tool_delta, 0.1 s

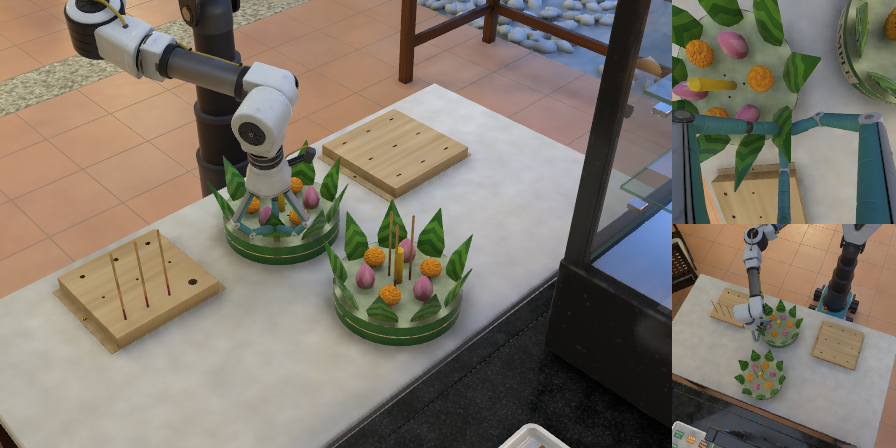R -121 986 1214, 2 98 19, -1 19 -98, 10, tips 0 -13 167, 9 6 166, -9 5 166. Base. Camera 1056, -1 62 78, 100 1 0

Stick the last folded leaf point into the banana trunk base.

R499501508499500500490t500506496i498497499m500496499
